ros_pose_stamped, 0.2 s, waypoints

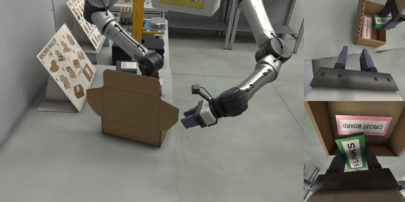R 489 17 116, -1 0 -100, 28 -96 0, 55. L 601 206 163, 6 -79 -61, -100 -8 0, 35. Base. Camera 1438 373 762, -80 -29 -53, -37 93 5
right_pose: {position: {x: 0.4887, y: 0.0174, z: 0.1157}, orientation: {x: 0.990, y: 0.142, z: -0.004, w: 0.001}}
right_gripper: {position: 0.0545}
left_pose: {position: {x: 0.6006, y: 0.2060, z: 0.1627}, orientation: {x: 0.659, y: -0.610, z: 0.321, w: 0.299}}
left_gripper: {position: 0.0354}
base: {forward: 0.0000, left: 0.0000, turn_left: 0.000}

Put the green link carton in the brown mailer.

right_pose: {position: {x: 0.5302, y: 0.0255, z: 0.1122}, orientation: {x: 0.999, y: 0.040, z: 0.001, w: 0.001}}
right_gripper: {position: 0.0349}
left_pose: {position: {x: 0.6008, y: 0.2065, z: 0.1633}, orientation: {x: 0.659, y: -0.610, z: 0.322, w: 0.299}}
base: {forward: -0.0001, left: 0.0000, turn_left: 0.000}
